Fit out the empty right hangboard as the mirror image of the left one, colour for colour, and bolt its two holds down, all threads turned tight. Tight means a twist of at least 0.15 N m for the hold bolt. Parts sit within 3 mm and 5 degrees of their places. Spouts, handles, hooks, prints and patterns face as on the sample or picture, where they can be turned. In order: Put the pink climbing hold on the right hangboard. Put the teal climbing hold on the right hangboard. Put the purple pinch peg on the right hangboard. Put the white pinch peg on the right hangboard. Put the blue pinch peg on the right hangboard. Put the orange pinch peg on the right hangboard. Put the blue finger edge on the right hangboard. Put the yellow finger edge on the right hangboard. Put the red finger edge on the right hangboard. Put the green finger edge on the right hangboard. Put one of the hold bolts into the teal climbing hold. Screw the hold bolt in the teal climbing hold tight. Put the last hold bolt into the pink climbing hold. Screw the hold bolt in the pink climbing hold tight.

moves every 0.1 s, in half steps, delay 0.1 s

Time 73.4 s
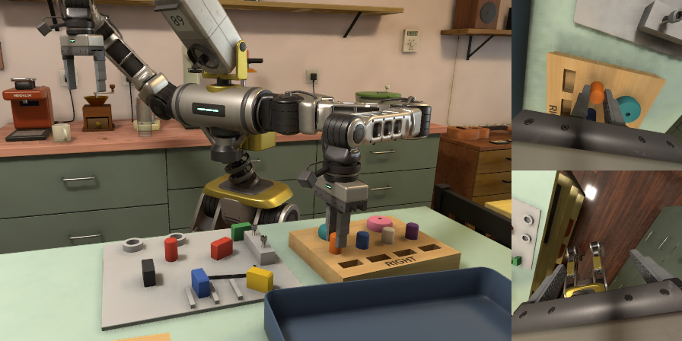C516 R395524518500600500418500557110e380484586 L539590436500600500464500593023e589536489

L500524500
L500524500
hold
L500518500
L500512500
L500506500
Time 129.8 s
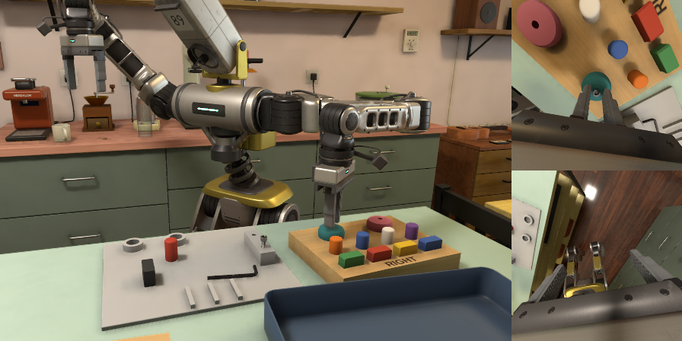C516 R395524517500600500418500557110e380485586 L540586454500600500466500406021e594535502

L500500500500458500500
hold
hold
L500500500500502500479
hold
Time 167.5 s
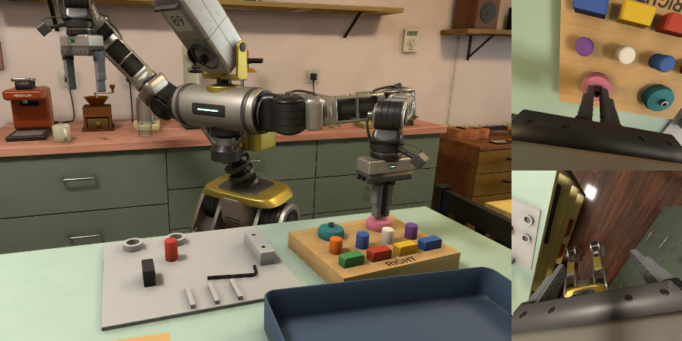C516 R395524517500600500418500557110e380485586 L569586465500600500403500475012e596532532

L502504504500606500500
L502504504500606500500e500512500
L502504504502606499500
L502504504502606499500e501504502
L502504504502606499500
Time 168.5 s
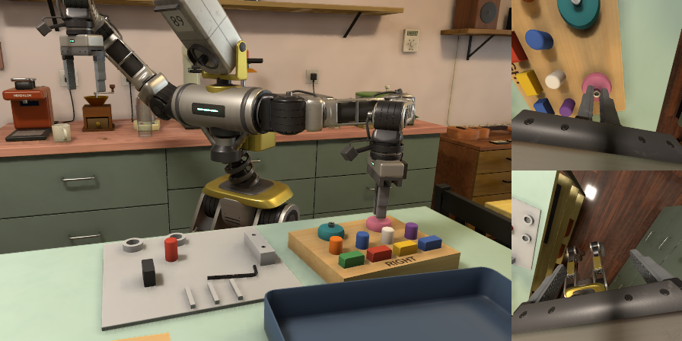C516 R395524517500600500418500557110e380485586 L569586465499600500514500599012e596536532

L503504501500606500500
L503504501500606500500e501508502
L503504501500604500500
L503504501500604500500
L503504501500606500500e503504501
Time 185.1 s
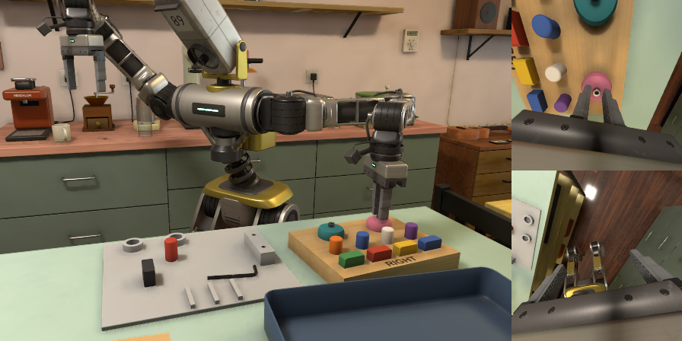C516 R395524517500600500418500557110e380485586 L569586466500600500477500597021e596536532

L500500500500392500500
L500500500500392500500e500496500
L500500500500392500500
L500500500500392500500e500494500
L500498500500392500500
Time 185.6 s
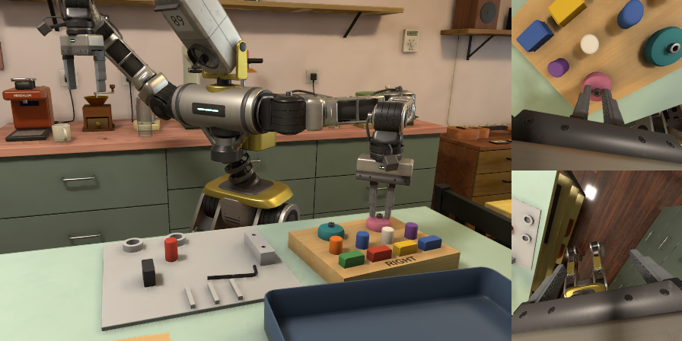C516 R395524517500600500418500557110e380484586 L569586466500600500405500532021e596534532

L500500500500394500500e500492504
L500500500500394500500
L500498500500392500500e499496498
L500498500500392500500
L500502500500392500500e499492503
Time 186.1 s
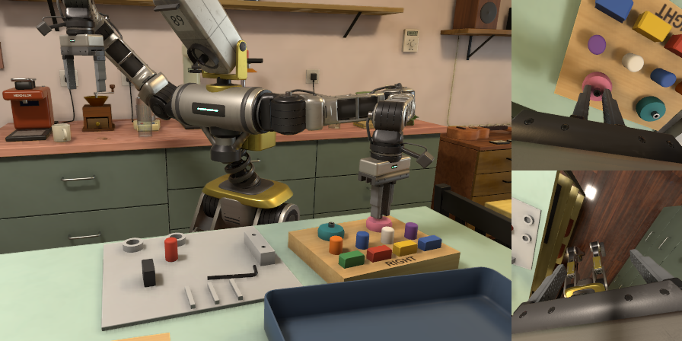C516 R395524517500600500418500557110e380484586 L569586466500600500429500429021e596532533

L500502500500392500500
L500498500500392500500e499494503
L500498500500394500500
L500500500500400500500e499492498
L500500500500436500500
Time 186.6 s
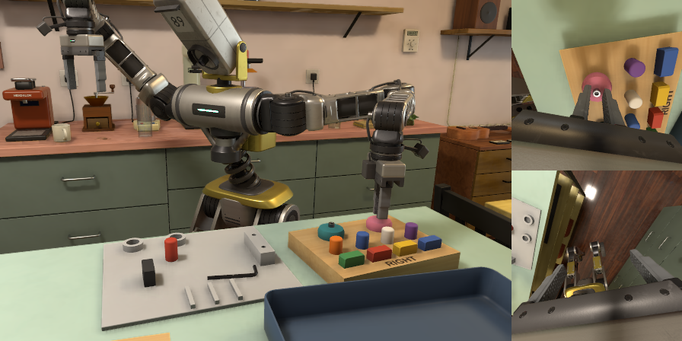C516 R395524517500600500418500557110e380485586 L569586466500600500520500402021e596529533

hold
hold
hold
L500500500500500500479
hold
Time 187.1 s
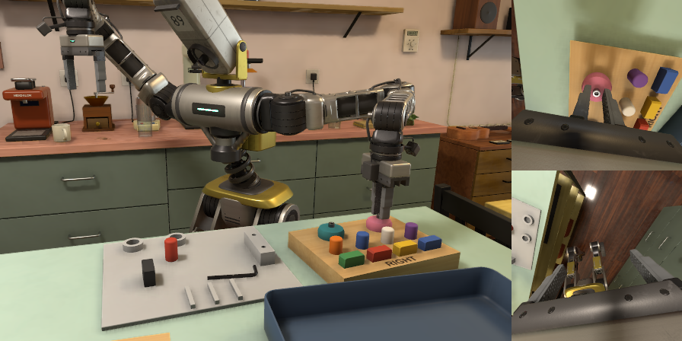C516 R395524517500600500418500557110e380485586 L569586466500600500530500404012e596529533

hold
hold
L500500500500524500500
L500500500500568500500e500510496
L500500500500598500500
L498500501500606500500
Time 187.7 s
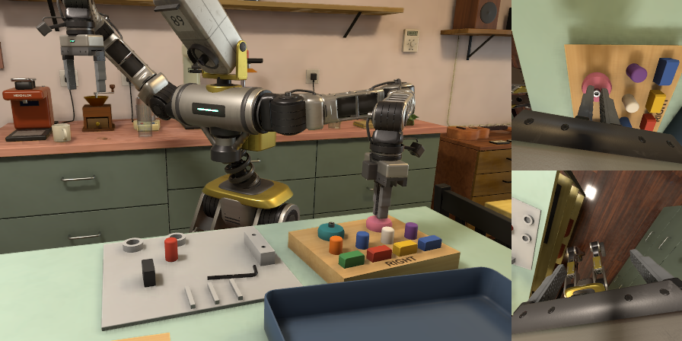C516 R395524517500600500418500557110e380485586 L569586466500600500507500400012e596530533

L498500501500606500500e501512497
L498500501500606500500
L499500503500608500500
L499500503500608500500e501510502
L499500503500608500500
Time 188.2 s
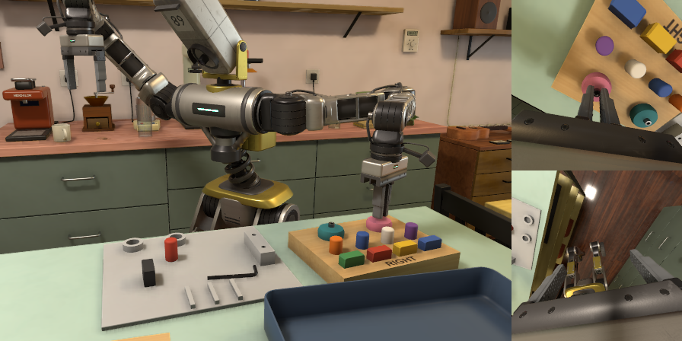C516 R395524517500600500418500557110e380484586 L569586465500600500420500440012e596531533

L501500502500608500500e501510502
L501500502500608500500
L501500502500606500500e502510504
L501500502500606500500
L502500504500608500500e500510500
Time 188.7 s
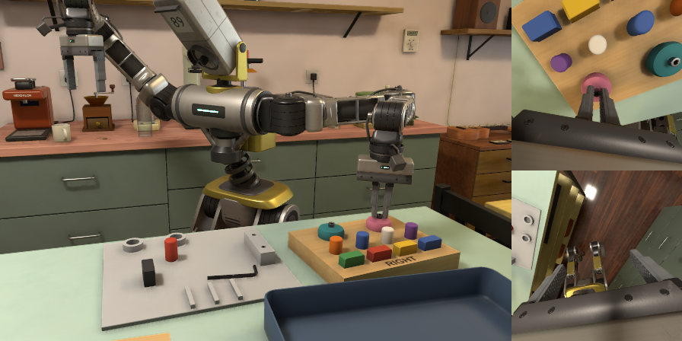C516 R395524517500600500418500557110e380485586 L569586465500600500407500536012e596534532

L503502503500608500500
L503502501500608500500e501508502
L503502501500606500500
L503502501500606500500e501512502
L503502501500608500500
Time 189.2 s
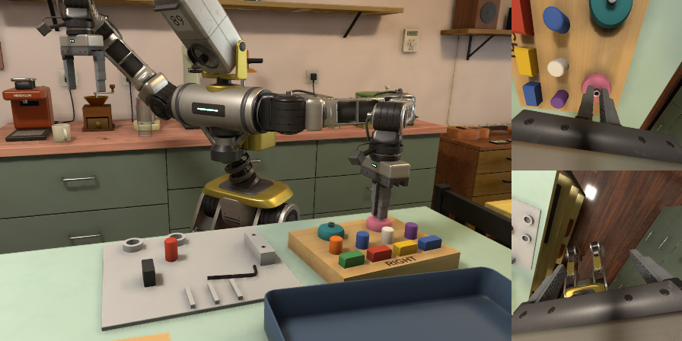C516 R395524518500600500418500557110e380484586 L569586466500600500480500598012e596536532

L503502501500608500500
L504502500500606500500e500506500
L504502500498606501500
L504502498498608501500e501508502
L502502499500608500500
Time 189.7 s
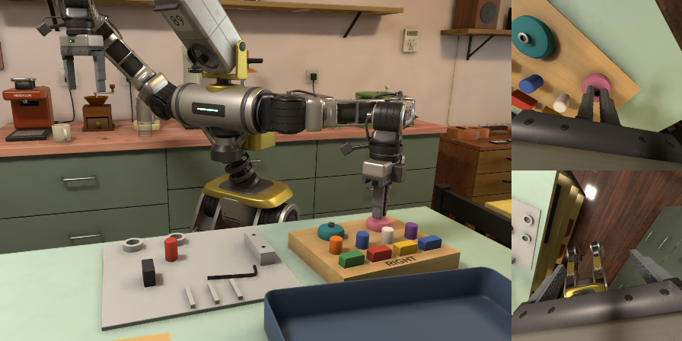C516 R395524518500600500418500557110e380484586 L569586466500600500579500562012e596538532

L502502499500606500500e500508500
L502502499500606500500
L502502499500584500500
L502502499500542500500
hold
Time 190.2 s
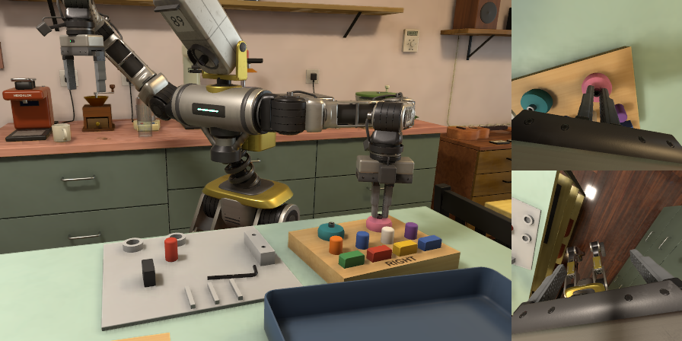C516 R395524518500600500418500557110e380485586 L569586466500600500598500479012e596538532

hold
L501502497500498500510
hold
hold
hold
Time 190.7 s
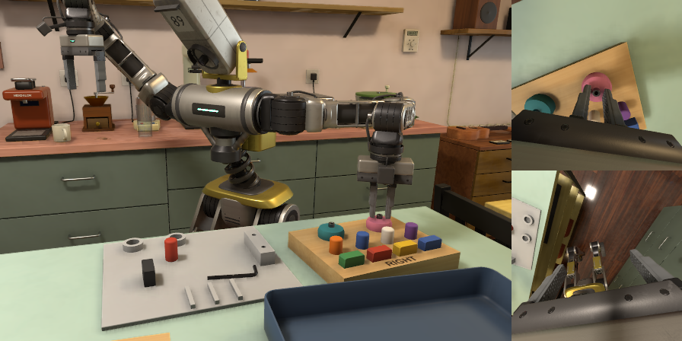C516 R395524517500600500418500557110e380485586 L569587466500600500598500478022e596538532

L498498501500492500500e500510504
L500500500500456500500e502506504
L500500500500416500500
L500500500500396500500e501494502
L500500500500392500500
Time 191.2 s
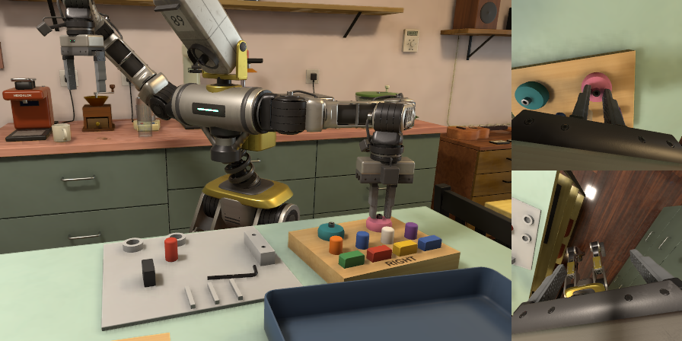C516 R395524517500600500418500557110e380485586 L569586466500600500598500520022e596538532

L500500500500392500500e501498502
L500500500500392500500
L500500500500394500500e500498500
L500500500500394500500
L500500500500392500500e500496500
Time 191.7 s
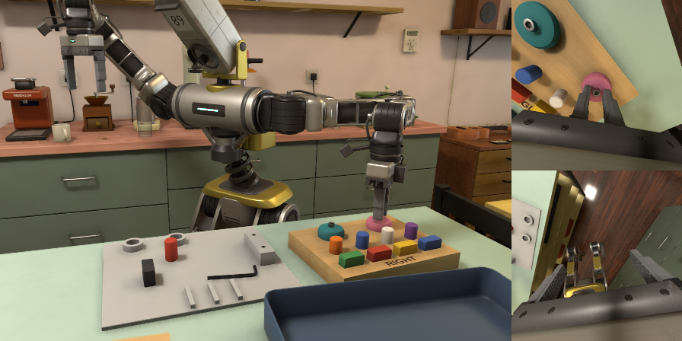C516 R395524517500600500418500557110e380484586 L569586466500600500545500589022e596537532

L500500500500392500500
L500500500500392500500e500494504
L500500500500392500500
L500500500500392500500e500500500
L500500500500392500500
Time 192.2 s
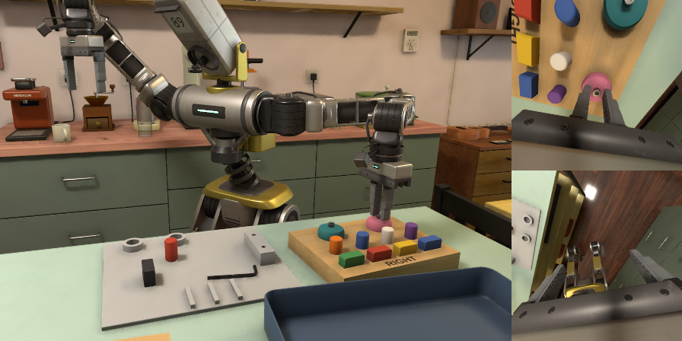C516 R395524517500600500418500557110e380485586 L569587466500600500448500585022e596535532

L500502500500394500500e500496500
L500502500500394500500
L500500500500392500500
L500500500500392500500e499492503
L500500500500392500500
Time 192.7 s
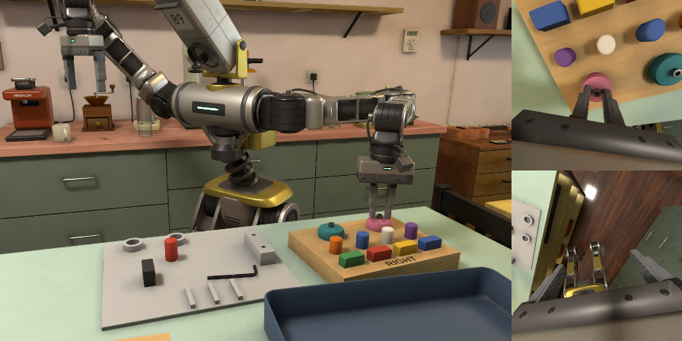C516 R395524517500600500418500557110e380484586 L569587466500600500400500492022e596533533

L500500500500392500500e499498498
L500498500500392500500
L500500500500394500500e498494496
L500502500502394499500
L500500500500392500500e498494496
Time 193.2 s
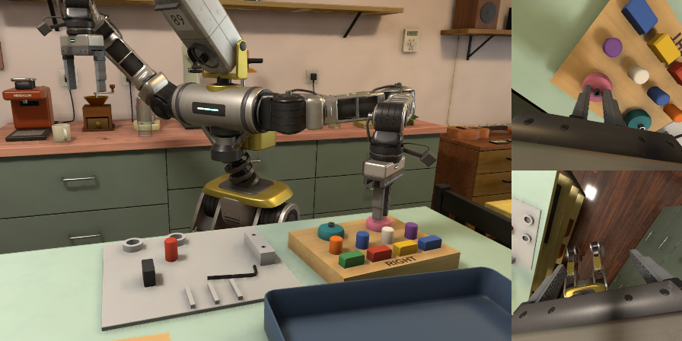C516 R395524517500600500418500557110e380484586 L569587466500600500445500416022e596532533

L500500500500392500500
L500500500500400500500
L500500500500438500500e499498498
L500500500500478500500
L500500500500496500500
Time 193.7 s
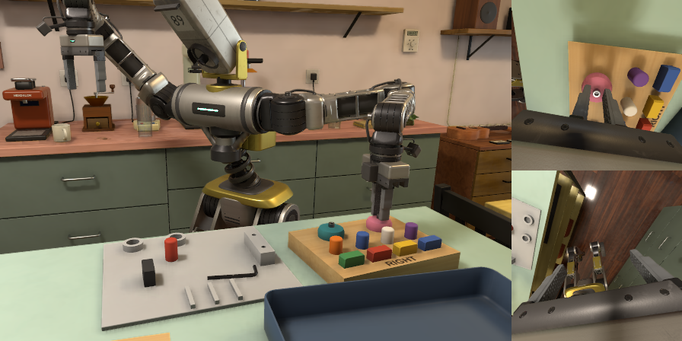C516 R395524517500600500418500557110e380484586 L569587466500600500529500404022e596530533

hold
hold
L500500500500500500478
hold
hold
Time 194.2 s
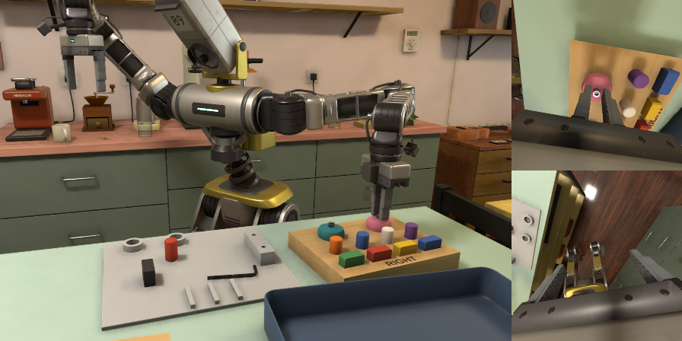C516 R395524517500600500418500557110e380484586 L569587466500600500530500405012e596530533

hold
L500500500500508500500
L500500500500544500500
L500500500500580500500e501504502
L500500500500596500500
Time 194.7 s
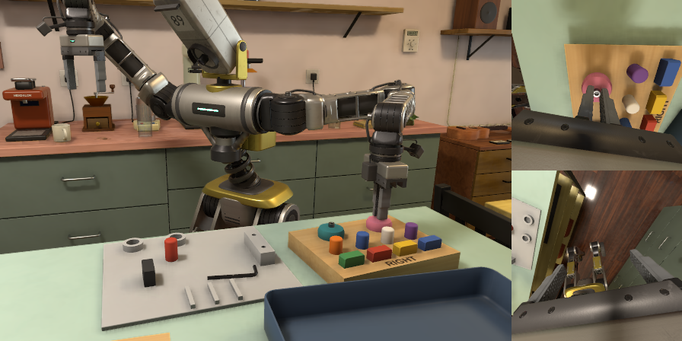C516 R395524517500600500418500557110e380484586 L569587466500600500508500400012e596530533

L500500500500600500500e501514497
L500500500500602500500
L500500500500602500500
L501500502500600500500e500508500
L501500502500600500500
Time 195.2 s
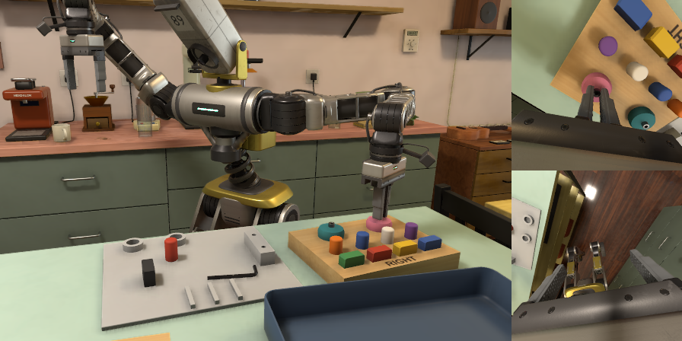C516 R395524517500600500418500557110e380484586 L569587465500600500419500442012e596532533

L501500502500602500500e500508500
L501500502500602500500
L501502502500600500500e501512502
L501502502500600500500
L501502502500602500500
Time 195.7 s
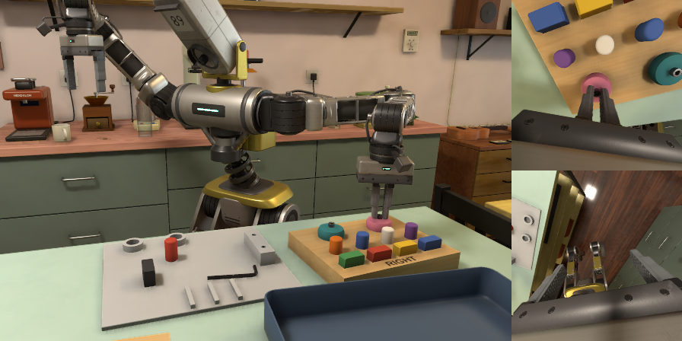C516 R395524517500600500418500557110e380485586 L569587465500600500403500523012e596534532

L501502502500602500500e500508500
L503502501500600500500
L503502501500600500500e500508500
L503502501500602500500
L503502501500598500500e500508500
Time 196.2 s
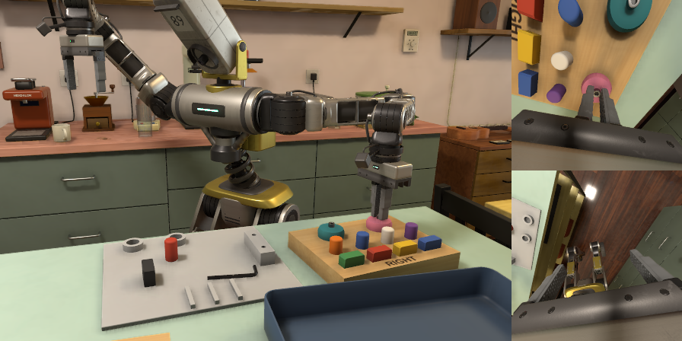C516 R395524517500600500418500557110e380485586 L569587466500600500462500592012e596536532

L503504501500574500500
L503504501500550500500
L503506501500538500500
L503508501500536500500
L503510501500538500500e500508500
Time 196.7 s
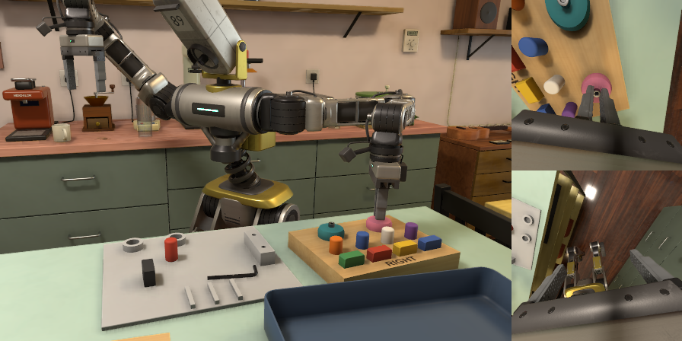C516 R395524518500600500418500557110e380484586 L569587466500600500518500598012e596536532

L503508501500536500500
L503506501500524500500
L501502502
hold
hold
